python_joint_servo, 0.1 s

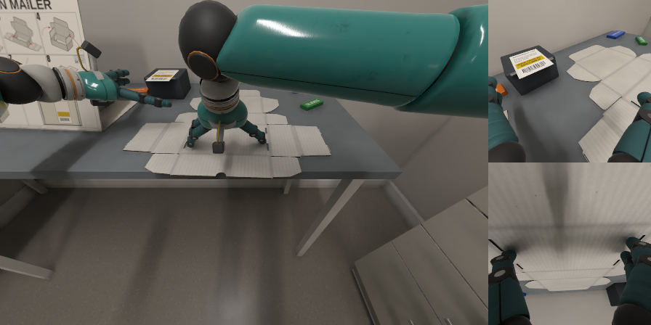R joints 67 17 -64 85 30 -83 -15, 512 43 772, 44 3 -90, -2 100 3, 126, tips 0 -89 137, 12 87 139, -12 85 140. L joints 33 33 -2 75 83 -41 28, 655 263 842, 76 -55 -34, -62 -78 -12, 126, tips 0 102 125, 12 -102 129, -12 -102 129. Torso joints 466. Base. Head 0 45. Camera 188 0 1018, 71 0 -71, 0 -100 0
right.servo_j([1.161, 0.295, -1.112, 1.488, 0.527, -1.456, -0.263])
right.gripper.move(0.126)
right.move_thumb(0.000, -0.089, 0.137)
right.move_index(0.012, 0.087, 0.139)
right.move_middle(-0.012, 0.085, 0.140)
left.servo_j([0.584, 0.573, -0.043, 1.306, 1.447, -0.713, 0.488])
left.gripper.move(0.126)
left.move_thumb(0.000, 0.102, 0.125)
left.move_index(0.012, -0.102, 0.129)
left.move_middle(-0.012, -0.102, 0.129)
torso.move(0.466)
base.move(0.000, 0.000, 0.000)
head.move(-0.001, 0.783)

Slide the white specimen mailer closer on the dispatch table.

right.servo_j([1.106, 0.317, -1.130, 1.615, 0.495, -1.511, -0.190])
right.move_thumb(0.000, -0.081, 0.141)
right.move_index(0.012, 0.082, 0.142)
right.move_middle(-0.012, 0.084, 0.139)
left.servo_j([0.582, 0.575, -0.043, 1.318, 1.442, -0.712, 0.498])
